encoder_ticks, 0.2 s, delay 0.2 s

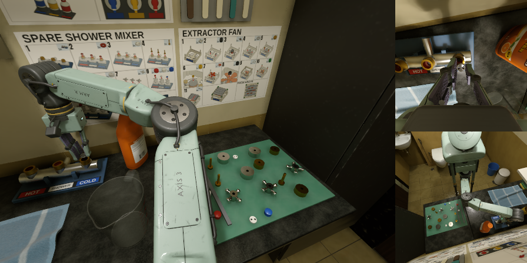R joints 14 111 -86 75 -70 99 -114, 750 251 112, 0 0 -100, -5 -100 0, 18. Torso joints 600. Base. Head -13 34. Camera 242 -20 488, 80 -19 -57, -23 -97 0
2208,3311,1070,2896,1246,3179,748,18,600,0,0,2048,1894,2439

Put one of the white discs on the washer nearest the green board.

2200,3301,1062,2892,1235,3167,748,14,600,0,0,2048,1896,2439
